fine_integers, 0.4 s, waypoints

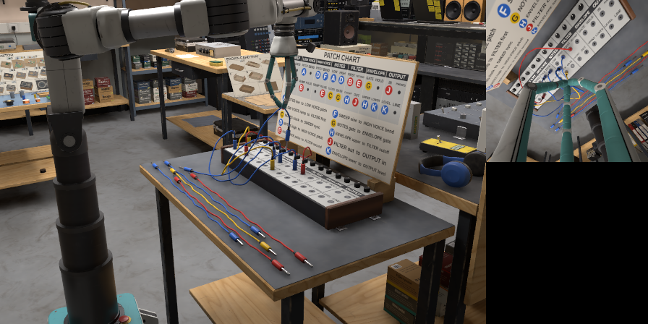R 629 -148 278, 0 0 -100, -93 -36 0, 0, tips 0 -3 200, 5 3 202, -6 4 201. Base. Camera -19 -1448 607, 34 88 -34, 93 -37 -2
62874,-14802,27801,25874,-17793,-39,0,0,-301,19975,470,300,20160,-599,365,20115,0,0,0

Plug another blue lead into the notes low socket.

63206,-14424,28569,25888,-17767,-39,1459,0,939,19478,-1529,-863,19180,1229,-682,19249,4,-3,0
